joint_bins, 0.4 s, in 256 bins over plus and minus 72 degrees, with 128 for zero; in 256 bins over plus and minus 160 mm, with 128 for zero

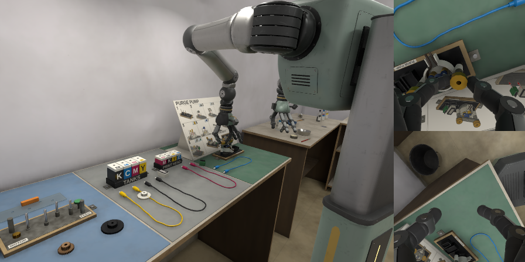R joints 106 56 -125 114 -66 -1 -24, 463 -313 147, 1 0 -100, -98 18 -1, 50, tips 0 -35 145, 23 103 129, 0 33 147, -23 101 131. L joints 92 7 -117 85 -62 3 73, 515 5 86, 1 -1 -100, 11 99 -1, 19, tips 0 19 145, 23 -90 139, 0 -18 147, -23 -90 139. Torso joints 835. Base. Camera -362 702 427, 82 -51 -26, -51 -86 7

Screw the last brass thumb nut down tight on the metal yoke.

128 128 128 128 128 128 128 101 128 128 128 128 128 128 128 128 128 128 128 128 138 122 113 131 142 137 56 9 128 128 128 128 134 132 128 128 128 128 128 128 127 128 128 128
